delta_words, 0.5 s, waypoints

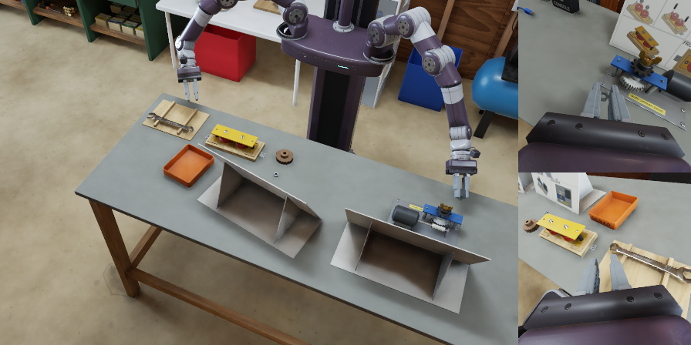R -258 1340 1547, 15 58 -80, -98 -1 -19, 23. L 727 1378 1085, -4 53 -85, -100 1 5, 18. Base. Camera 1452, 1 76 65, 100 -1 0

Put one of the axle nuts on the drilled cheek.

R right 0 tipaway 0 L left 189 up 26 away 74 cw 23 close 18 B500500500
